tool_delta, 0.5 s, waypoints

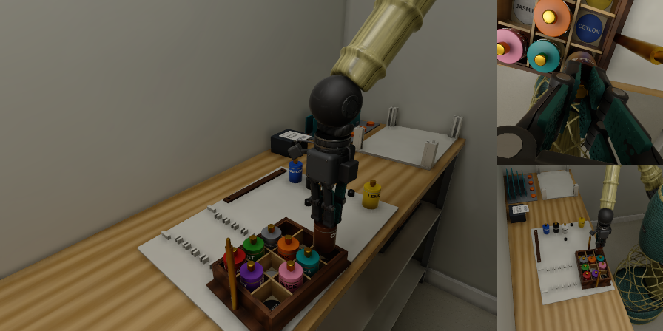R 137 367 503, -1 100 0, 76 1 65, 11. Base. Camera 1390, -3 44 90, 100 6 0

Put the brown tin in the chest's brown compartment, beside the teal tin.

R500501516500500500489 B500500500
